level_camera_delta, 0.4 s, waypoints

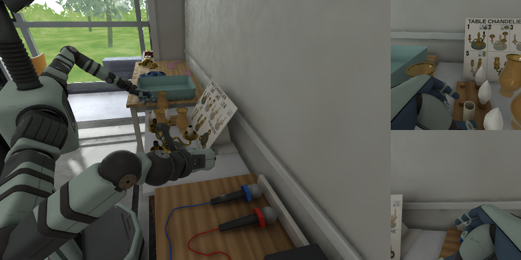R 23 360 424, 0 57 82, 100 -1 0, 47, tips 12 -1 104, 12 79 105, 5 37 62, -9 34 55. L -289 515 1093, 47 66 -59, -79 1 -62, 28, tips 13 -12 104, 13 -67 106, 6 -37 62, -8 -34 55. Base. Camera 648, 1 55 83, 100 -1 0

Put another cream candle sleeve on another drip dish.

R501501500500500500499t500499500i500500500m500500500 L474531530499494499501t500500500i500500500m500500500r500500500 B500500500
